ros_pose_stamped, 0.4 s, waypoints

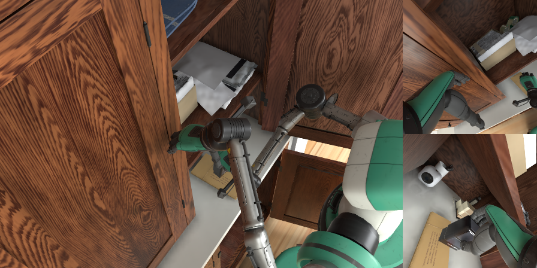R 511 -51 150, 30 -36 -89, 89 -23 39, 40, tips 15 15 124, 22 68 125, 4 72 125, -13 77 121, -27 74 110. L 424 185 589, 0 0 -100, -100 0 0, 96, tips 15 12 123, 21 -106 124, 4 -106 125, -13 -107 122, -28 -104 102. Camera 73 597 1423, 37 -45 -81, -82 -57 -6
right_pose: {position: {x: 0.5112, y: -0.0512, z: 0.1500}, orientation: {x: 0.783, y: 0.575, z: 0.015, w: 0.239}}
right_gripper: {position: 0.0402}
right_thumb: {thumb_x: 0.0150, thumb_y: 0.0150, thumb_z: 0.1242}
right_index: {index_x: 0.0216, index_y: 0.0684, index_z: 0.1252}
right_middle: {middle_x: 0.0041, middle_y: 0.0720, middle_z: 0.1250}
right_ring: {ring_x: -0.0126, ring_y: 0.0766, ring_z: 0.1213}
right_little: {little_x: -0.0273, little_y: 0.0740, little_z: 0.1096}
left_pose: {position: {x: 0.4237, y: 0.1854, z: 0.5888}, orientation: {x: -0.707, y: 0.707, z: 0.000, w: 0.001}}
left_gripper: {position: 0.0960}
left_thumb: {thumb_x: 0.0150, thumb_y: 0.0120, thumb_z: 0.1231}
left_index: {index_x: 0.0211, index_y: -0.1056, index_z: 0.1242}
left_middle: {middle_x: 0.0040, middle_y: -0.1062, middle_z: 0.1253}
left_ring: {ring_x: -0.0126, ring_y: -0.1069, ring_z: 0.1215}
left_little: {little_x: -0.0282, little_y: -0.1044, little_z: 0.1022}

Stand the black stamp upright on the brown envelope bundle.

right_pose: {position: {x: 0.5650, y: -0.0546, z: 0.1155}, orientation: {x: 0.805, y: 0.543, z: 0.006, w: 0.238}}
right_gripper: {position: 0.0253}
right_thumb: {thumb_x: 0.0162, thumb_y: 0.0339, thumb_z: 0.1213}
right_index: {index_x: 0.0211, index_y: 0.0578, index_z: 0.1225}
right_middle: {middle_x: 0.0041, middle_y: 0.0675, middle_z: 0.1239}
right_ring: {ring_x: -0.0125, ring_y: 0.0763, ring_z: 0.1213}
right_little: {little_x: -0.0268, little_y: 0.0737, little_z: 0.1095}
left_pose: {position: {x: 0.4236, y: 0.1857, z: 0.5884}, orientation: {x: -0.707, y: 0.707, z: 0.000, w: 0.000}}
